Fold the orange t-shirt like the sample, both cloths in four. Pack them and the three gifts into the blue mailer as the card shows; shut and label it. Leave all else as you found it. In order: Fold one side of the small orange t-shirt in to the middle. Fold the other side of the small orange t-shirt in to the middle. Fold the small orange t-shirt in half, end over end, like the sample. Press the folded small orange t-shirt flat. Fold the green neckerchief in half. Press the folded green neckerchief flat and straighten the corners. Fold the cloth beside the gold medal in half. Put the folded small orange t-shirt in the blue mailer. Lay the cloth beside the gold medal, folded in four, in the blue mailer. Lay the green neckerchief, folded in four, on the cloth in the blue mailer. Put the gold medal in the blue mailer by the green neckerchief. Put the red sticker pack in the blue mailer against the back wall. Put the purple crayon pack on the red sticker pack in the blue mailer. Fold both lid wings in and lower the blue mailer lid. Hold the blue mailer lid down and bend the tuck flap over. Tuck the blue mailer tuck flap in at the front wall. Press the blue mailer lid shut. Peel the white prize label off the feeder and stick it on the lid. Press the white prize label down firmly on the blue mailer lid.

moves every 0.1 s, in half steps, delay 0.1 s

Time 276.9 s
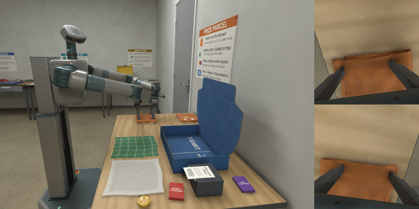C515 R454635626509599504485497599124e457559539 L485636630489599501514503401125e425556680

R498426492500506500500e511470495 L504436499502502499500
R498426488501512502490 L503432497499506498493
R502432479499520504494 L506432500499514498500
R509434468499526504496 L509434501499522496492
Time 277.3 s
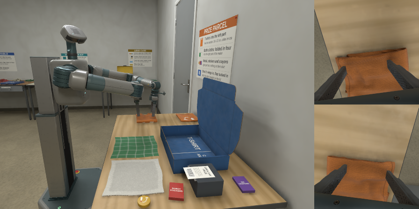C515 R454625625509599504489497599109e460554537 L486626630490599502512503401114e426551681

R517436453500532506500 L512434505498528494500
R525438438500534506485 L512436505498530494492
R531440423498534507500 L515440508496530495500
R537446411498534507492 L515444508496530495492
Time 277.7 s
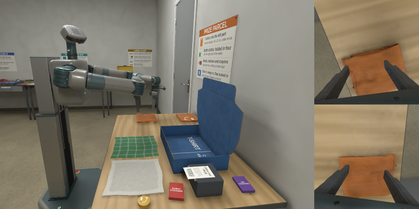C515 R458613615506600503510497599097e464549529 L488614631494600502494501400098e426545683

R544452398498534507500 L518450511498530494500
R549460388498534507494 L518456511498530494493
R552468383498532507500 L519464513498528494500
R553476381497530505494e518500390 L519470513498528494494
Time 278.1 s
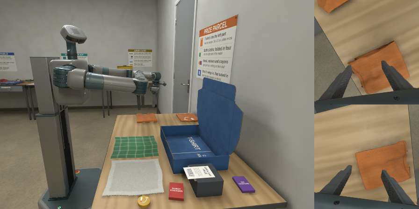C515 R465606600503600501528498596083e469546512 L491608633497600501479501402083e425541684

R553482383499528504500 L517478514498524494500
R550490392499524504500 L515484514499522496500
R534494422499516503500 L509490510499514498500
R517498459
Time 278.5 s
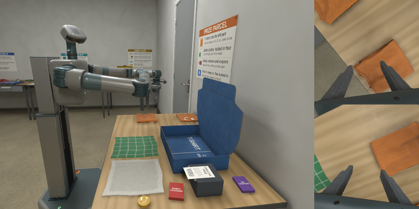C515 R475604579500600501543499590077e471546495 L495604636500600500464500407077e425540684

R504498486498502501500
hold
hold
hold
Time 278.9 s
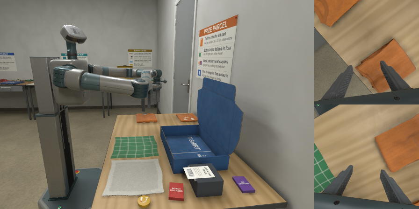C515 R476604578500600500544500590077e471546494 L495604636500600500464500407077e425539684

B499498500
B497493500
B493484500
B488475500
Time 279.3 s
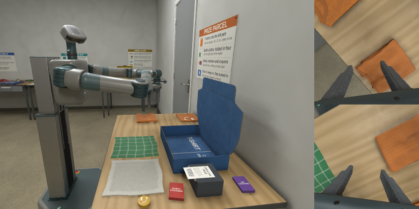C515 R475604575500600499544501590077e470546490 L494604634500600500464500407077e424539681

B484467500
B481461500
B479454500
B476448500
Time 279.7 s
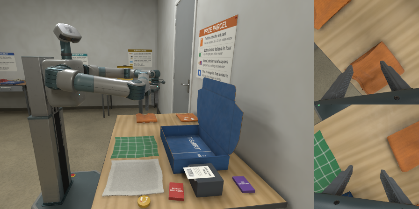C515 R470603560500600500544500590077e465546473 L490604618500600500463500407077e419539664

B474444501
B472441500
B471438500
B470436500
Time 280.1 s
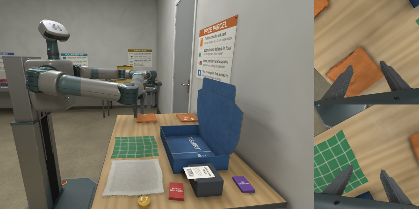C515 R462604531500600500544500590077e457546447 L481604590500600500464500407077e411539638

B470435500
B470436500
B471438500
B472441500
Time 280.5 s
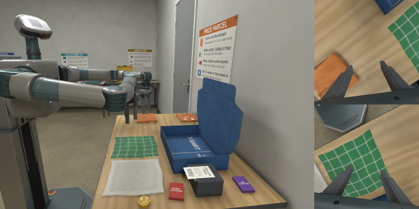C515 R454604506500600500544500590077e449546418 L473604564500600500464500407077e402539609

B474445500
B477451500
B480457500
B483464500
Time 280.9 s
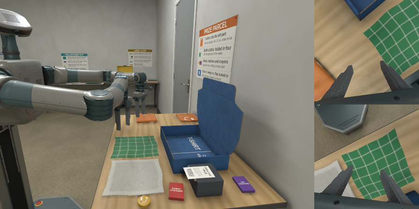C515 R447603481500600500544500590077e442546395 L466604540500600501464500407077e395539586

R499500503 B486471500
B490478500
B494486500
hold
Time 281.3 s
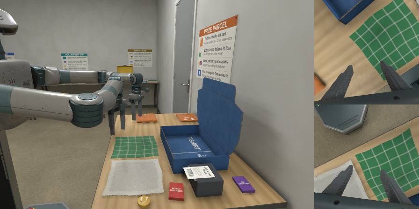C515 R443604469500600500544500590077e439546385 L462604528500600501464500407077e392540575

hold
hold
hold
hold
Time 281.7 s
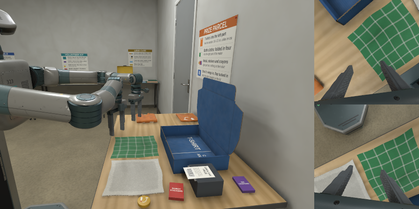C515 R444604469500600500544500590077e439546385 L463604528500600500464500407077e392540575

hold
hold
hold
hold
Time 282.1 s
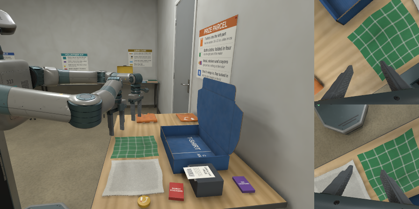C515 R443604469500600500544500590077e439546385 L463604527500600500464500407077e392539575

hold
hold
R520498496500510500495 L504498499500510500496
R544500495500520500490 L511500501500520500490
R565504492500528500500 L520502502500530500500
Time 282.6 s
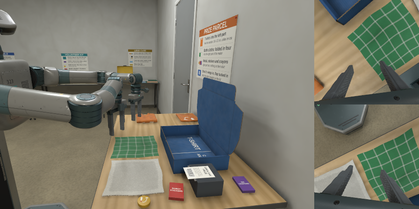C515 R446604469500600500548500588067e439546385 L463604528500600500459500409067e393539575

R573508492500532500493 L523506505500536500494
R575514493502536499500 L525510505500538500500
R578518495501538497493 L526516504500540500493
R580524496499540498500 L528522504499542498500
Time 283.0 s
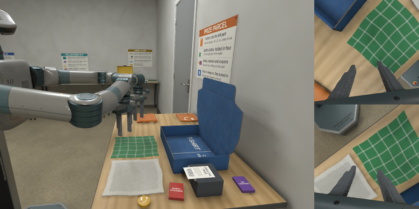C515 R458606468499600500563500578053e439546386 L467606529499600500443500418054e395540573

R581530498499540498493 L531526505499544498492
R580536500499542498500 L533532506501546497500
R578540501501542497492 L535536506502546499494
R576544501501544497500 L537540505502546499500
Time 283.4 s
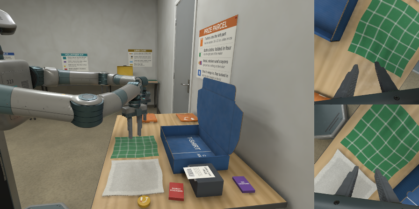C515 R472611468499600499579501561038e438548391 L473611530500600500424500435040e397542569

R573546505501542497494 L535544504500546500493
R569550506499542498500 L535546504499544498500
R564550509499540498500 L535550504499542498500
R558556511501536497500 L532552503500540500500
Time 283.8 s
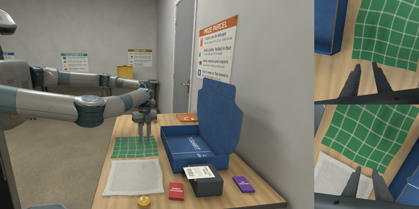C515 R484620469499600500592501539032e437550400 L479619531500600500409500458033e401546564

R552560513501534497500 L534558500502538499500
R547566510501530497500 L532568496502534499500
R538568509499526498500 L530576495501530497497
R525556505 L520564496499520498500
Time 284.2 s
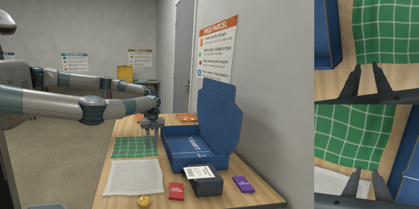C515 R494630471499600500598501520032e433554413 L485630531499600500402499479033e405551556

R509540503 L510544497
R500524500501502497500 L501526497
R497520499 L497518497
L497512497
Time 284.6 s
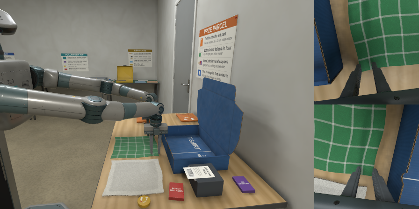C515 R496638472499600500599501515032e430556419 L487638531500600500401500485030e406554553

R495506497
R493500498499500498497
hold
hold
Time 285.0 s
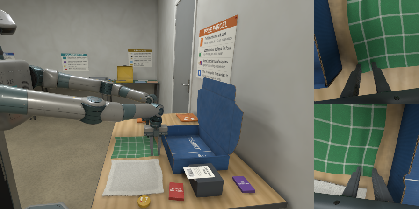C515 R496639472500600500599500515028e430556419 L487639531500600500401500485030e406555553

hold
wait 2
R492500496500500500495 L495500497502500499494
R489500497500500500490 L491500499502500499490
R488500495 L489500499
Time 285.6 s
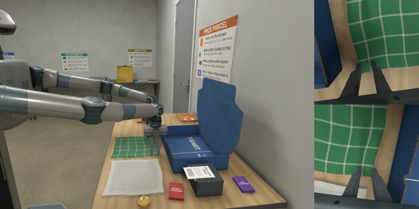C515 R496639472500600500599500515019e430556419 L487639531500600500401500485020e406555553

R488500495500500500495 L489500497500500500494
R488500495 L491500497
R488500495500500500495 L491500497500500500495
R488500495 L491500497
